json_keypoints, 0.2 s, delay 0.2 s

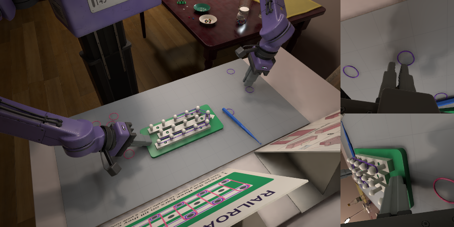R 444 -157 32, 20 76 -62, -15 -61 -78, 0. L 485 282 40, -9 -11 -99, 76 -65 0, 9. Base. Camera 760 -313 612, -48 38 -79, 64 77 -1
{"right": {"points": [419.9, -248.2, 107.4, 445.2, -151.4, 40.3, 442.2, -163.5, 24.7]}, "left": {"points": [495.7, 295.2, 158.8, 495.9, 272.8, 40.0, 473.7, 291.7, 40.0]}, "base": [0.0, 0.0, 0.000]}

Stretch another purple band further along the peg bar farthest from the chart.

{"right": {"points": [420.2, -247.0, 99.0, 444.8, -151.1, 30.5, 441.6, -163.6, 14.9]}, "left": {"points": [497.1, 298.8, 139.0, 498.0, 276.2, 20.2, 475.2, 295.0, 20.1]}}
